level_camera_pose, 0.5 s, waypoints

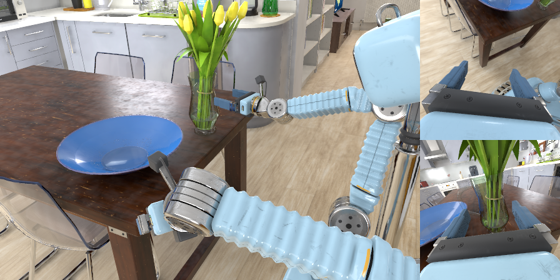R 39 455 1183, -75 0 66, 66 0 75, 94. L -99 439 521, -31 68 67, 91 1 42, 94. Camera 625, -2 47 88, 100 5 0
R510614546425500566566500575094 L475610380469568567591501542094

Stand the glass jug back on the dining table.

R511614545425500566566500575094 L475610380469567567591501542094
